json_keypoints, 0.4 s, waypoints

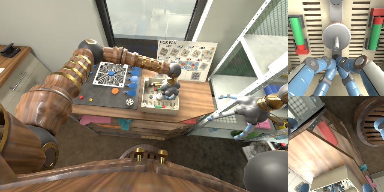R 365 -420 213, 9 15 -99, -25 96 12, 195, tips 0 -110 179, 109 0 179, 0 109 179, -109 0 179. L 552 -130 44, 0 -7 -100, 71 70 -5, 6, tips 0 12 179, 9 -3 177, -2 -14 180, -15 3 180. Base. Head 6 60. Camera 97 4 820, 49 5 -87, 10 -100 0
{"right": {"points": [354.4, -437.1, 331.1, 392.4, -522.9, 200.0, 337.5, -316.2, 225.8], "thumb": [0.0, -109.6, 178.9], "index": [109.4, 0.0, 179.0], "middle": [0.0, 109.5, 179.0], "ring": [-109.4, 0.0, 179.0]}, "left": {"points": [552.1, -121.9, 163.3, 561.7, -121.2, 43.0, 543.0, -139.7, 44.3], "thumb": [0.0, 12.1, 179.0], "index": [9.2, -3.0, 177.3], "middle": [-2.4, -13.8, 180.0], "ring": [-14.5, 2.7, 180.2]}, "base": [0.0, 0.0, 0.000], "head": [0.098, 1.050]}

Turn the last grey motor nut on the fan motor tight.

{"right": {"points": [355.5, -437.4, 330.9, 393.3, -523.3, 199.7, 338.4, -316.6, 225.4], "middle": [0.1, 109.4, 179.0]}, "left": {"points": [553.3, -121.2, 150.5, 561.9, -121.3, 30.2, 544.2, -137.6, 31.4], "thumb": [0.0, 11.8, 178.7], "index": [18.2, 10.2, 182.2], "middle": [-0.4, -12.8, 178.9], "ring": [-7.5, -2.5, 177.1]}, "base": [0.1, -0.2, 0.000], "head": [0.096, 1.050]}
